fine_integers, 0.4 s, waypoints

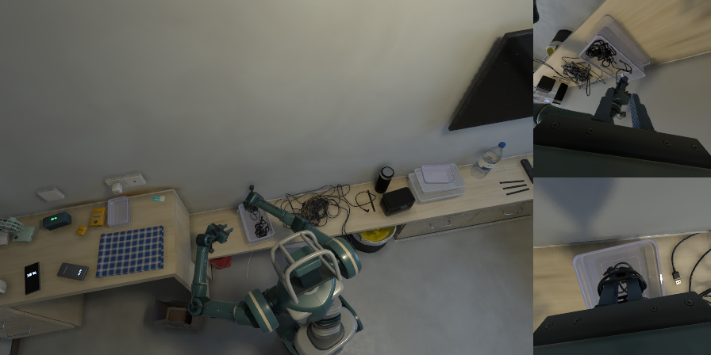R 644 -57 96, 23 -6 -97, -24 -97 1, 14. L 540 144 247, 27 -65 -71, 93 38 0, 30. Base. Camera -240 236 1998, 46 -21 -86, -52 -85 -7
64444,-5746,9562,30600,-3701,3771,1422,53973,14436,24731,13551,20179,-5604,2974,0,0,0

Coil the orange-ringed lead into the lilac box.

64758,-5753,6236,30603,-3696,3801,46,53979,14435,24749,13548,20179,-5614,2974,-3,-3,-3
